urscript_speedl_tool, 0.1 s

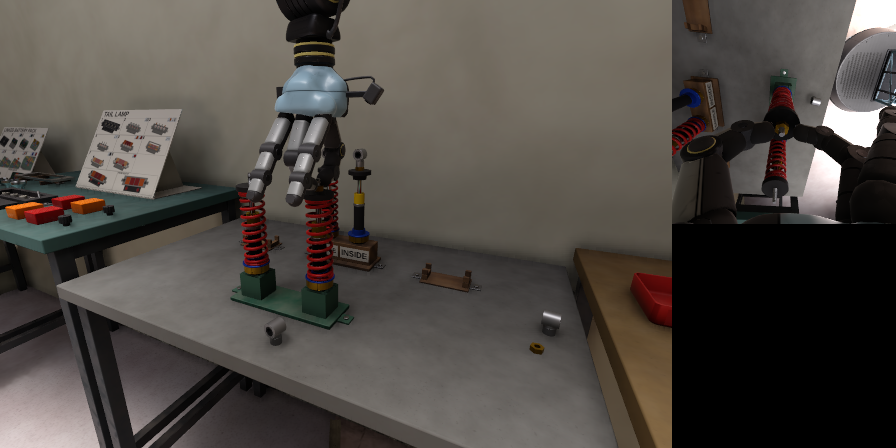R -30 108 548, 0 100 -1, -41 -1 -91, 22, tips 0 -24 158, 30 122 159, 0 21 160, -30 122 160. Camera 343, 0 30 95, 100 0 0

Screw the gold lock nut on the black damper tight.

speedl(in_tool([0.000, 0.000, 0.000, 0.03, -0.02, -1.86]), a=5)
rq_move(218)
set_thumb([0.000, 0.000, 0.000])
set_index([0.000, 0.000, 0.000])
set_middle([0.000, 0.000, 0.000])
set_ring([0.000, 0.000, 0.000])
